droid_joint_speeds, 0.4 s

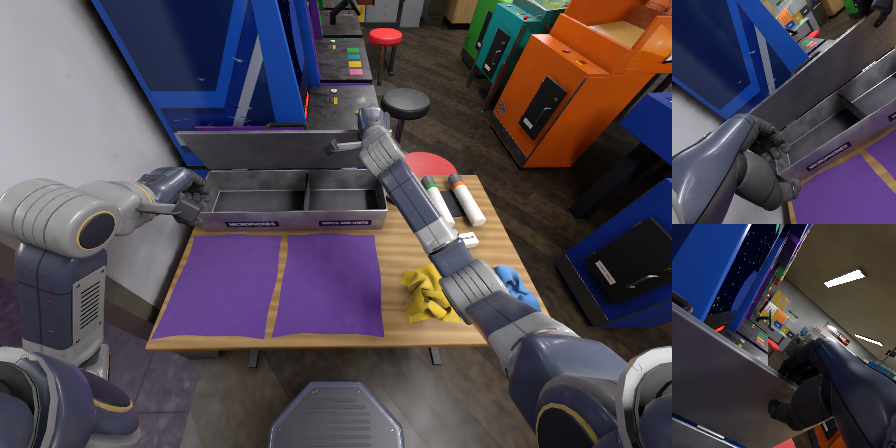R joints 6 50 -38 73 -13 -49 42, 736 -72 253, 62 1 -79, 79 1 62, 28, tips 15 26 125, 21 69 126, 4 69 126, -12 70 122, -27 72 109. L joints 65 46 -49 132 38 -99 23, 437 265 283, 26 0 -97, -97 -1 -26, 35, tips 15 -22 124, 21 -72 125, 3 -72 125, -12 -72 122, -28 -74 109. Torso joints 604. Base. Head 0 52. Camera 109 1 658, 61 0 -79, 0 -100 0

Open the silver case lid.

[-0.15, 0.42, 0.09, -0.56, 0.39, -0.03, -0.20, 0.71, -0.002, -0.003, -0.002, 0.000, 0.000, 0.000, 0.000, 0.000, 0.000, 0.000, 0.000, 0.000, 0.000, 0.000, 0.000, 0.00, 0.00, 0.00, 0.00, 0.00, 0.00, 0.00, 0.63, 0.000, 0.000, 0.000, 0.000, 0.000, 0.000, 0.000, 0.000, 0.000, 0.000, 0.000, 0.000, 0.000, 0.000, 0.000, 0.000, 0.000, 0.000, 0.000, 0.00, 0.00]
